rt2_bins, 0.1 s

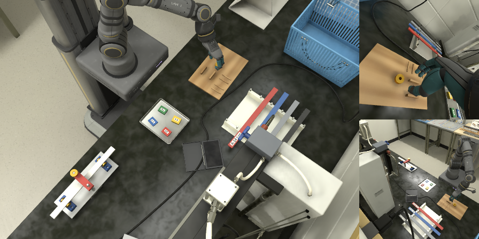R 396 200 23, 0 0 -100, 93 -37 0, 35, tips 13 15 104, 20 63 105, 5 63 105. Base. Camera 726 -457 1222, -23 29 -93, 79 61 0

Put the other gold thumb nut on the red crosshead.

0 130 132 124 128 128 128 144 128 128 128 128 128 128 128 128 128 128 128 128
